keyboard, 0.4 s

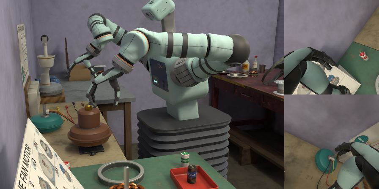R -262 248 1313, 0 100 0, -99 0 15, 81, tips 13 -22 96, 18 101 97, 3 101 98. L -111 244 875, 0 100 0, 100 0 9, 47, tips 13 -9 104, 20 -69 105, 5 -69 105. Base. Camera 527, 0 24 97, 100 0 0

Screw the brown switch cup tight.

R> a1 w2
